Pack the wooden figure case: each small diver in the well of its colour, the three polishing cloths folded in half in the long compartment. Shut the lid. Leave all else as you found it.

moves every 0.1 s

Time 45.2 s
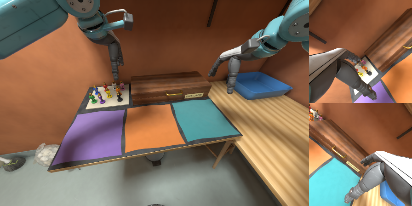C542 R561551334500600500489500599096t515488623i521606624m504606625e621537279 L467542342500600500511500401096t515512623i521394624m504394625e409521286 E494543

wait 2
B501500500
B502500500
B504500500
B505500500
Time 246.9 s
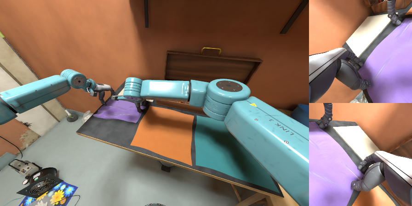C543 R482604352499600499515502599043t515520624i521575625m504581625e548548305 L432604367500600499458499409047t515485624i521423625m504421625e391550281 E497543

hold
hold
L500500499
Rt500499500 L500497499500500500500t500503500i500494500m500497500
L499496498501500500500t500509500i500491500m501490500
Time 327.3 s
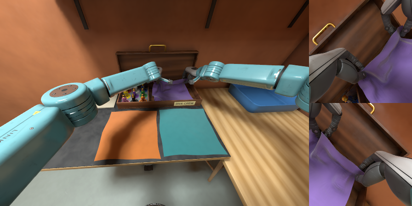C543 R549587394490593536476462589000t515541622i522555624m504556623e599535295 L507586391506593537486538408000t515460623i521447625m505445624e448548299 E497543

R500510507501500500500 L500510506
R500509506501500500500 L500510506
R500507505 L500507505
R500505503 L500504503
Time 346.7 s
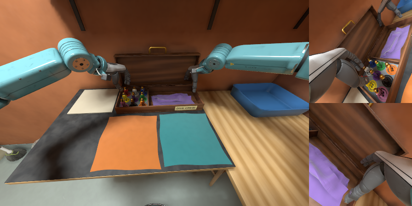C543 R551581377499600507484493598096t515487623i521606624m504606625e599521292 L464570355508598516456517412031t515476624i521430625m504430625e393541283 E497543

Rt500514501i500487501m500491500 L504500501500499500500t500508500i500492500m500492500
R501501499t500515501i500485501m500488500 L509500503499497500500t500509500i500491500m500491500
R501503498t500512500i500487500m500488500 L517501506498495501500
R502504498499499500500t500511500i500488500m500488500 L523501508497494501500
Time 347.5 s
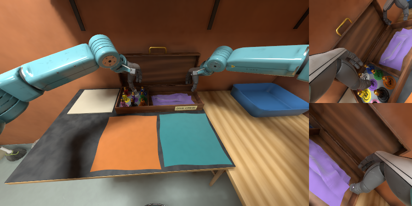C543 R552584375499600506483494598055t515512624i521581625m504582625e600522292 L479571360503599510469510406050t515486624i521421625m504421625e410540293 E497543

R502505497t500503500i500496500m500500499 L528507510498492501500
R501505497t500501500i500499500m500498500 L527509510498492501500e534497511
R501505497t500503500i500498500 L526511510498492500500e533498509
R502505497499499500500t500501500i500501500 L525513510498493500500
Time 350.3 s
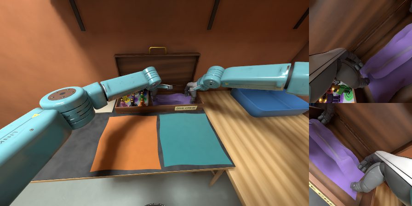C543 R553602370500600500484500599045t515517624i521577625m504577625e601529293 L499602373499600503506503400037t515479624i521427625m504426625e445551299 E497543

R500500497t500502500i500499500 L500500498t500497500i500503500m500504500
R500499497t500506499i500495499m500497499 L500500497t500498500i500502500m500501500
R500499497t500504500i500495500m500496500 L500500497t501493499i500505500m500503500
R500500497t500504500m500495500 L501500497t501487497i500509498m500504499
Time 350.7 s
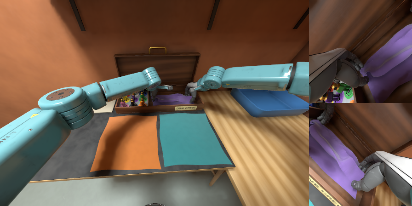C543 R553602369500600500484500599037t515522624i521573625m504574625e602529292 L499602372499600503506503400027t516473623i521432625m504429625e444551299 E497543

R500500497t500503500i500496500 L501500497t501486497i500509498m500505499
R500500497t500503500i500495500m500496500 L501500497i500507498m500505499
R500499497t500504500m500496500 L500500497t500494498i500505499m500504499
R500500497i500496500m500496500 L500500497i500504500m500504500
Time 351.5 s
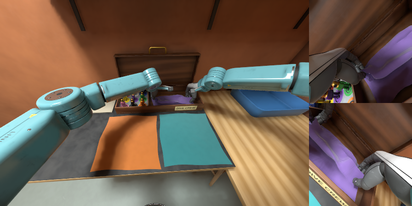C543 R553602367500600500484500599022t515529624i521565625m504567625e603529292 L499602371499600503506503400002t516458620i521444623m505439623e443551299 E497543

Rt500498501i500502501m500499501 Lt500497500i500503500m500503500
Rt500502500i500499500
R500498499t500507498i500495499m500498499 L502499500t500499500i500502500
R500497499t501514496i500489497m500495498 L503498500t500501501i500501500m500500501
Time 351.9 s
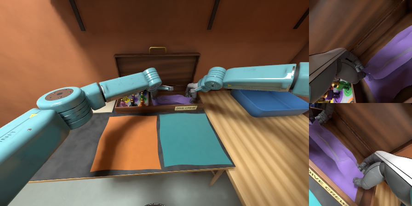C543 R553601367500600500484500599016t516533623i521562624m504566625e603528292 L500602371499600503506503400000t516458621i521444623m505441624e443551299 E497543

R500496498t501513496 L503498499t499503502i500499501
R500497498t501506499i500496499 L503498499t499505502
R500497498t500504499i500497499m500498499 L504498499
R500497498m500498500 L504498500
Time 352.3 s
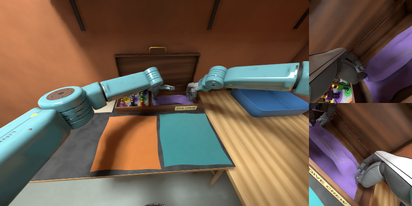C543 R553600366500600500484500599002t516542621i521556623m504561623e604528291 L501601370499600503506503400005t515462623i521443624m505441625e444550299 E497543

R500497499t500504499i500497499m500498500 Lt500502501i500499501
R500497499i500496499m500498500 L501499501m500501501
Rt500504499m500498500 Lm500499500
R500498499t500504499i499495499m500498500 L500499501t501493498i500505498m500502499
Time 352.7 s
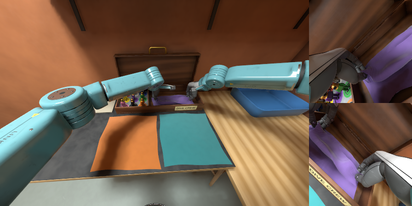C543 R553599366500600500484500599000t516542621i521555623m504559623e604527291 L502601371499600503506503400007t515463624i521442625m505441625e445550299 E497543

R500498500t500505499 Lt501486496i499509497m500504499
R499498500i499495499m500498500 L500499501t501486495i499509497m500505499
Rt501506498i500494498 L500500501
Rm500498500 Lt501490496i500508497m500502499
Rt501507498i500493498
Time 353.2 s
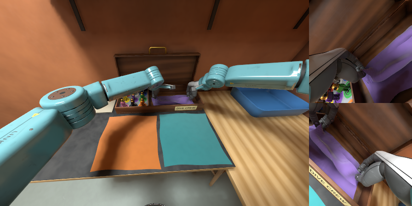C543 R553599366500600500484500599000t516543621i521555624m504557624e604527291 L501601371499600503506503400000t515456622i521445625m505446623e445550299 E497543

hold
Rm500499500 Lm500501500
Rt501508498i499493498m500498500
Rt501508497i499492497
R500499500m500498499 L500499500
R500497501501500500500t501509497i500491497m500498499 L500497500
R501494503 L500494500501501500500
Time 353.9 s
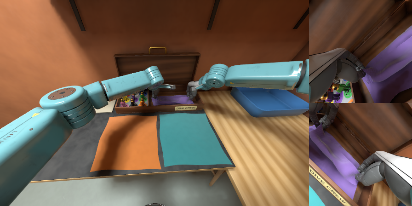C543 R553598366500600500484500599000t515543622i521555624m504555623e604527290 L502600371499600503506503400000t515456622i521445625m505446623e445550299 E497543

R501492504502500501500 L500491501502502500500
R500489505503500501500i499491497m500498500e501495498 L500488501
R500488506504500501500e499493499 L500487501502502500500
R500488507504500500500e499494499 L499487501502502500500
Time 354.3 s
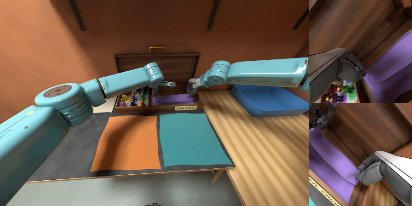C543 R553594368499600504484496599000t515544622i522554625m504555624e604525290 L501596371499600506503506400000t515456622i521445625m505446623e444548300 E497543

R501488507504500500500t502510496m500497499 L499487502502502500500
R501488507504500501500i499491496 L500487502502502500500
R501488508504500501500 L500487503503502500500
R500489508504500501500 L499487503503502500500
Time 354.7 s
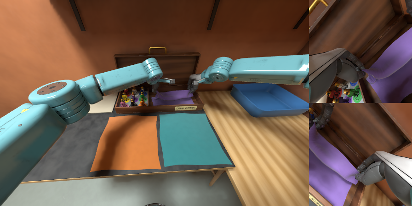C543 R553589371498599510484490598000t515544622i522553625m504554624e605524289 L501590373500600509500509400000t514456622i521446624m505446623e442546300 E497543

R500489508504500500500 L499488503503502500500
R501489508504500500500 L499487504504502500500
R501488508504500501500 L499487504504501499500
R500489508504500501500 L499488505504501499500
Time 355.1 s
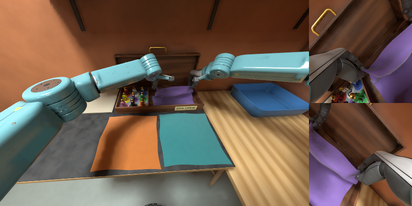C543 R553584375497599516484484597000t515544622i522553625m504554624e605523289 L501585374500599514498514401000t514456622i521446624m505446623e440544300 E497543

R500490509504500501500 L499489506505501500500
R500490509504500501500 L499489506505502500500
R501490508504500501500 L499490506505501500500
R501492507504500500500 L499491505504501500500
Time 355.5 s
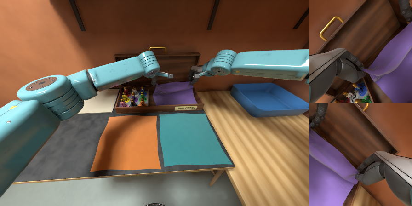C543 R553580379496598521484479596000t515544622i522553625m504554624e604523289 L500580377501598521496521402000t514456622i521446624m505446623e439543300 E497543

R501494506503500500500 L499494504503501500500e497494500
L499496503
R499498501 L500498501501500500500
hold
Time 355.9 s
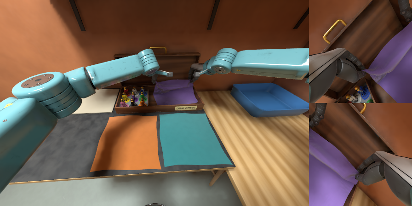C543 R554578380496597524484476596000t515544622i522553625m504554624e604523289 L500578378501597524495524403000t514456622i521446624m505446623e439541300 E497543

R500500500
hold
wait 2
R500500501 L499499501
R500499501501500500500 L499498502501500500500
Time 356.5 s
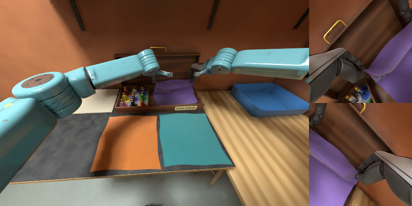C543 R554578380496597524484476596000t515544622i522553625m504554624e604523289 L500578378501597524495524403000t514456622i521446624m505446623e439541300 E497543

R499499502 L499496504
R499499503501500501500 L498494505502500500500
R499499504502500501500 L498493505503500500500
R499499503 L498493505503500500500
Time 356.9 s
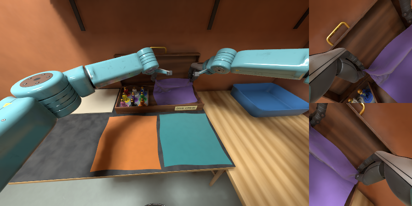C543 R553578382495596526484474595000t515544622i522553625m504554624e604523290 L499576380501596528495528404000t514456622i521446624m505446623e439540300 E497543

R499498503502500500500 L498493506503500500500
R499498504502500500500 L498493507
R499499504502500500500 L498493506502500499500
R499499503 L498493506503500499500
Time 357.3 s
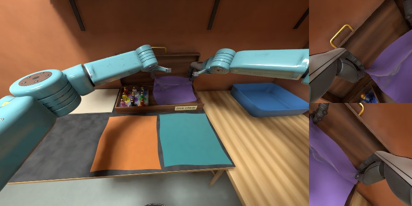C543 R553577383495596528484471594000t515544622i522553625m504554624e603523290 L499573383502595531495531405000t514456622i521446624m505446623e439539300 E497543

R499498503502500500500 L497493506503500500500
R499498503 L498494505503500500500
R499499503501500501500 L499495504
L499497503
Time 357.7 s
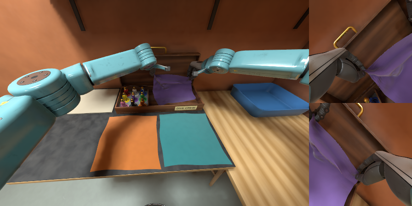C543 R552576385495595530484469594000t515544622i522553625m504554624e603524290 L498570385502594534495534406000t514456622i521446624m505446623e438539300 E497543

hold
hold
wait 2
R501497500501500500500 L500498499501500500500
R501494500502500500500 L500495499502500500500
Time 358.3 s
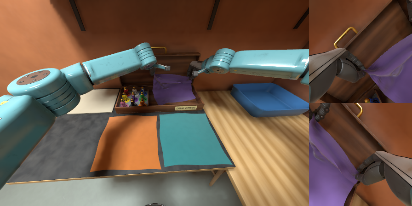C543 R553576385494595531484469594000t515544622i522553625m504554624e603524290 L498569385502594535495535406000t514456622i521446624m505446623e438539300 E497543

R501489501503500500500 L500490498502500500500
R502485501504500500500 L501488497503500500500
R502482501504500501500 L501486497504500500500
R502482500504500501500 L501485497504500500500
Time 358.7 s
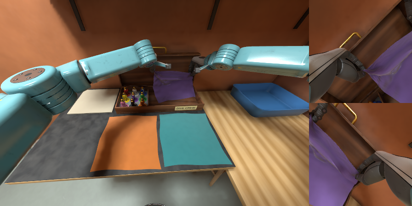C543 R553569385494593536485464592000t515544622i522553625m504554624e605523289 L498564384502592539495539408000t514456622i521446624m505446623e437537300 E497543

R502482500504500501500 L501484497503499500500
R502481500504500501500e503493495 L501484497503500500500
R502480501504500501500e503493495 L501484498504500500500
R502481501504500501500e502493496 L500484498504500500500
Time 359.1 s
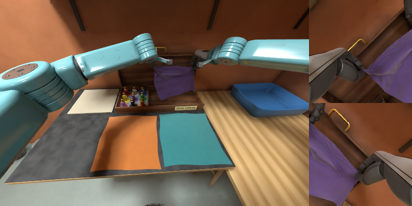C543 R554561386493591541485458590000t515544622i522553625m504554624e606520287 L499557384502590544496544410000t514456622i521446624m505446623e436535299 E497543

R502482500504500500500 L500484498503500500500
R502482500504500500500 L500484499503500499500
R502481500504501501500 L501485499503500499500
R502481501504501501500 L501484499503500500500
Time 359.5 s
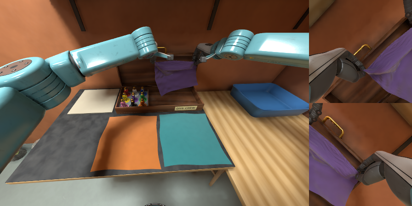C543 R554554386492588546486453587000t515544622i522553625m504554624e607518285 L499551383502588548496548412000t514456622i521446624m505446623e435532299 E497543

R502481500504500501500 L500484499503500500500e499490499
R502481500503500500500 L500484499503500500500
R502482500503500500500 L500485500503500500500
R501483500503500501500 L500486500503500500500
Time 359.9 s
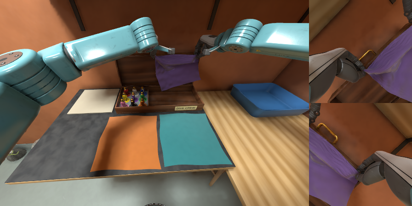C543 R555546386492586550486449585000t515543622i522553625m504554624e608516284 L499545383502586551496551414000t515456622i521446624m505446623e435529299 E497543

R501488500502500501500 L500490500
R500491500502500500500 L500493499501500500500
L500496500501500500500
R500499500 Lt501504503i500501501m500502501
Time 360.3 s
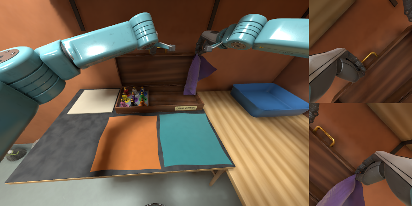C543 R555543386492585553486447584000t515544622i522553625m504554624e608516283 L499542383502585553496553415000t514454621i521447624m505446624e435527298 E497543

hold
Li500502501m500502501
R500500500 Li500501500m500499501
Lt501493498i499505498m500502499
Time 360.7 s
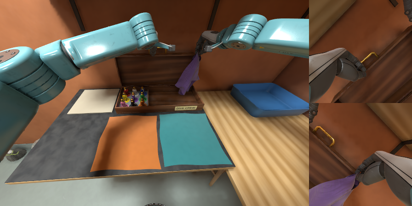C543 R555543386492585552486447584000t515544622i522553625m504554624e608516283 L499542383502585553496553415000t514458624i521447625m505447625e435527298 E497543

Lt502487495i499509496m500504498
hold
Lt501497499i500503499m500501500
Lt501499500i500502500
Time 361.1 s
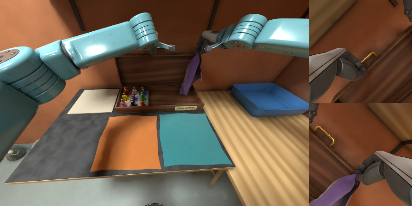C543 R555543386492585553486447584000t515544622i522553625m504554624e608516283 L499542383502585553496553415000t514456623i522448625m504448625e435528298 E497543

hold
R500500499 L500501499499500499500t501502500i500499500m500498500
R500499498 L500502497499501498500t501512501i500489501m499487501
R500497495 L501504495498502495500t501520501i500478500m500474502
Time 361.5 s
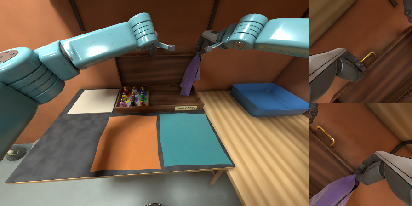C543 R555542386492585553486447584000t515544622i522553625m504554624e608516283 L499542382505585552496552415005t515463624i522442626m504442625e435528298 E497543

R500496492 L502507492496503493500t500526500i499478500m500481500
R500495490 L502510491495504491500i499482499m500486499
R500494489 L502511490495505489500m500493499
R500493489 L502511490495505489500t500505500
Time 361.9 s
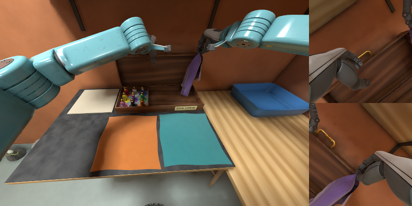C543 R555540381492585553486447584000t515544622i522553625m504554624e611515281 L501546378519587546498547412047t515484624i521421625m504422625e429532298 E497543

R499493488 L503512490494505489500
R500494488 L504513491494504488500
R500494488 L504513491495504488500e487512498
R499494488 L504514491495504488500
